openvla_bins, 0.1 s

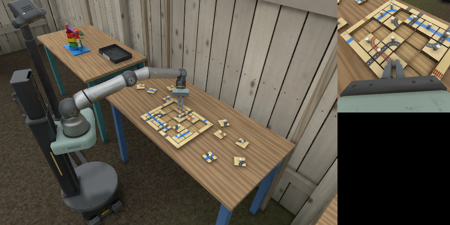R 77 -37 1590, -3 100 -4, -100 -3 4, 10. Base. Camera 1809, 0 -77 -64

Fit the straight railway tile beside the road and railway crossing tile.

128 128 128 128 128 128 71 128 128 128
